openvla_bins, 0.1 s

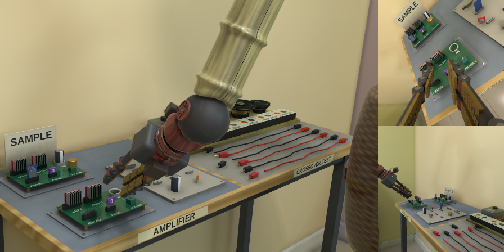R -135 106 1028, -57 42 70, 81 41 41, 29. Camera 509, 6 -95 -30

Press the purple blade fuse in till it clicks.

126 127 130 108 143 128 0
